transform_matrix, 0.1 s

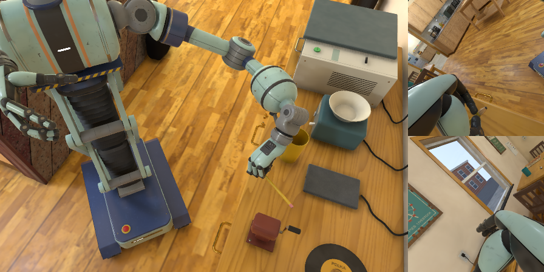R 441 -4 1372, 44 89 -15, 90 -44 0, 96, tips 15 -12 123, 21 106 124, 4 106 125, -13 107 122. L 544 433 950, 24 4 -97, -15 99 0, 0, tips 17 -36 106, 19 -54 108, 7 -44 68, -10 -41 59. Camera 862 89 1762, -53 24 -82, 40 92 1
right matrix: 0.066 0.897 0.436 0.441 0.138 -0.441 0.887 -0.004 0.988 0.002 -0.153 1.372; gripper: 0.096; thumb: 0.015 -0.012 0.123; index: 0.021 0.106 0.124; middle: 0.004 0.106 0.125; ring: -0.013 0.107 0.122
left matrix: -0.960 -0.148 0.237 0.544 -0.143 0.989 0.037 0.433 -0.240 0.002 -0.971 0.950; gripper: 0.000; thumb: 0.017 -0.036 0.106; index: 0.019 -0.054 0.108; middle: 0.007 -0.044 0.068; ring: -0.010 -0.041 0.059

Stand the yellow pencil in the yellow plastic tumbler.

right matrix: 0.065 0.898 0.436 0.441 0.138 -0.441 0.887 -0.004 0.988 0.002 -0.153 1.372
left matrix: -0.960 -0.163 0.228 0.541 -0.162 0.986 0.026 0.431 -0.229 -0.012 -0.973 0.958; thumb: 0.018 -0.038 0.105; index: 0.019 -0.052 0.107; ring: -0.010 -0.041 0.060
